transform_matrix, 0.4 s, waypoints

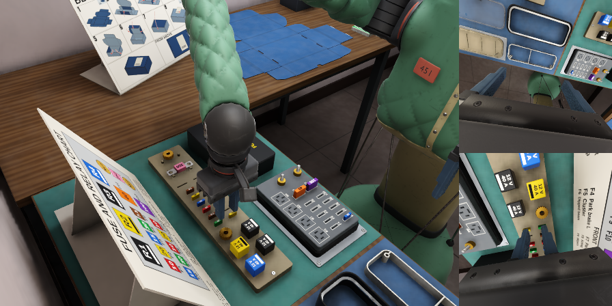R 777 -65 69, -1 0 -100, 100 -3 -1, 24. L 615 283 278, 0 0 -100, 0 -100 0, 110. Camera 1098 323 686, -47 -57 -68, -79 61 3
right matrix: 0.025 1.000 -0.007 0.777 1.000 -0.025 -0.001 -0.065 -0.001 -0.007 -1.000 0.069; gripper: 0.024
left matrix: 1.000 0.001 -0.002 0.615 0.001 -1.000 0.001 0.283 -0.002 -0.001 -1.000 0.278; gripper: 0.110

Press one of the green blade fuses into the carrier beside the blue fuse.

right matrix: 0.022 1.000 -0.002 0.791 1.000 -0.022 -0.001 -0.075 -0.001 -0.002 -1.000 0.037
left matrix: 1.000 0.001 -0.001 0.616 0.001 -1.000 0.001 0.283 -0.001 -0.001 -1.000 0.278
